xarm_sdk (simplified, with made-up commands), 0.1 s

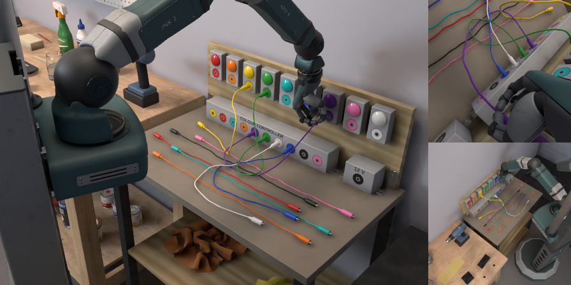R 686 113 1015, 40 -51 -76, -22 75 -62, 0, tips 18 37 106, 20 53 108, 7 45 62. Base. Camera -62 -852 1656, 35 79 -51, 91 -41 -1
arm.set_servo_cartesian([685.8, 113.3, 1015.4, -140.7, 11.0, -154.8])
arm.set_gripper_position(0)
arm.move_thumb(17.5, 37.4, 106.1)
arm.move_index(19.9, 53.4, 108.0)
arm.move_middle(6.7, 45.3, 62.5)
base.move(0.0, 0.0, 0.0)

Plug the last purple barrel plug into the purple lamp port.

arm.set_servo_cartesian([689.8, 114.9, 1016.3, -140.8, 11.0, -154.8])
arm.set_gripper_position(3)
arm.move_thumb(18.4, 41.6, 104.0)
arm.move_index(20.4, 48.5, 105.0)
arm.move_middle(6.7, 45.3, 62.4)
